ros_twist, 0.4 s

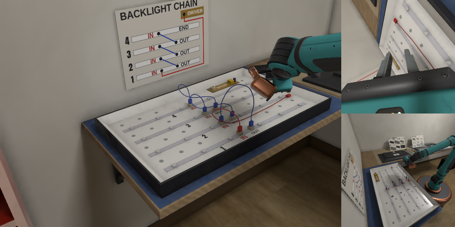R 492 -406 146, 26 -73 -63, -32 55 -77, 31. Camera 276 534 554, 49 -72 -48, -84 -53 -7

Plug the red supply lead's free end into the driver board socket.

twist: {linear: {x: -0.006, y: -0.093, z: -0.009}, angular: {x: -0.14, y: 0.66, z: 0.14}}
gripper: {position: 0.031}
